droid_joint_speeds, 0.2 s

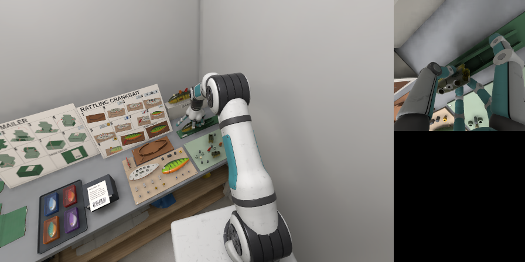R joints 1 49 82 4 41 161, 722 6 50, 14 5 -99, -95 -26 -15, 30, tips 0 -24 147, 89 -29 145, 14 18 146, -13 18 146, -100 -32 140. Torso joints 699. Base. Camera 19 168 814, 63 -16 -76, -25 -97 0

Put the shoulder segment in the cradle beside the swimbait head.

[0.00, 0.00, 0.00, 0.00, 0.00, 0.00, 0.80, 0.000, -0.006, -0.004, 0.000, 0.000, 0.000, 0.005, 0.012, 0.001, -0.005, 0.013, 0.002, 0.000, 0.000, 0.000, 0.000, 0.000, 0.000, 0.00]
